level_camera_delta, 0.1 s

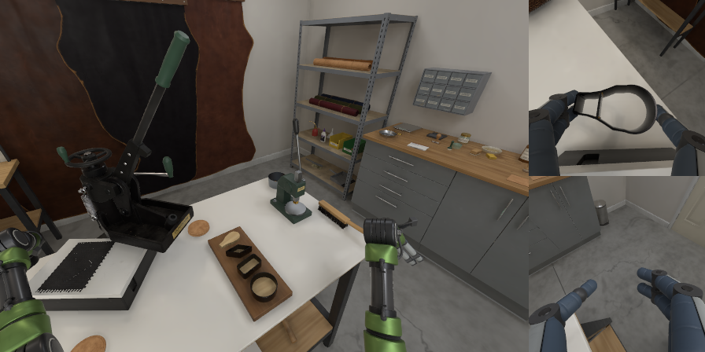R 478 591 505, 74 67 -1, -1 0 -100, 55, tips 0 -36 145, 12 36 147, -12 36 146. L -801 631 479, -62 78 5, 8 0 100, 97, tips 0 56 145, 12 -58 146, -12 -58 147. Base. Camera 1626, 0 52 85, 100 0 0

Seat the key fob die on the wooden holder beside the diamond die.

R500500500500500500500t500500500i500500500m500500500 L560455492500506500485t500469498i500525501m500526500 B500500500
